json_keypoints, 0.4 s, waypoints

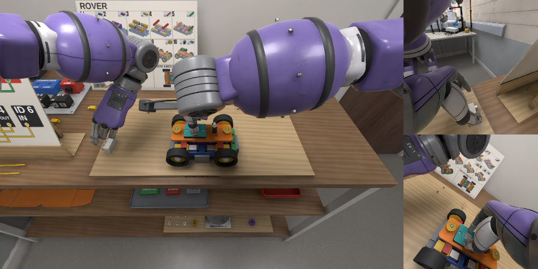R 500 19 906, 1 1 -100, 100 -1 1, 7, tips 14 30 124, 15 61 125, 6 44 74, -10 40 66. L 501 264 887, 5 50 -86, 100 -9 0, 37, tips 15 -11 124, 15 -82 125, 6 -43 75, -10 -40 66. Base. Head 0 50. Camera 176 0 1259, 64 0 -77, 0 -100 0
{"right": {"points": [498.6, 18.4, 1026.3, 485.9, 19.5, 906.2, 513.3, 19.1, 906.4], "thumb": [14.5, 30.0, 124.2], "index": [15.4, 61.2, 125.2], "middle": [6.4, 43.8, 74.1], "ring": [-9.8, 40.2, 66.1]}, "left": {"points": [495.9, 204.1, 990.9, 529.7, 261.8, 887.3, 473.2, 266.8, 887.2], "thumb": [14.7, -11.2, 124.1], "index": [14.7, -82.4, 125.3], "middle": [5.9, -43.4, 74.6], "ring": [-10.0, -40.4, 65.9]}, "base": [0.0, 0.0, 0.000], "head": [0.001, 0.873]}

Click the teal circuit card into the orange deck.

{"right": {"points": [499.0, 18.1, 1020.5, 486.2, 18.3, 900.5, 511.4, 18.0, 900.5], "thumb": [15.5, 35.2, 123.0], "index": [16.0, 59.2, 123.8], "middle": [6.3, 43.7, 74.1], "ring": [-9.8, 40.2, 65.2]}, "left": {"points": [497.1, 204.3, 990.6, 531.1, 261.9, 886.9, 474.1, 267.0, 886.9], "thumb": [15.2, -10.3, 124.2], "index": [15.4, -82.3, 125.5], "middle": [5.9, -43.4, 74.7], "ring": [-10.0, -40.6, 66.6]}, "base": [0.1, 0.1, 0.000]}
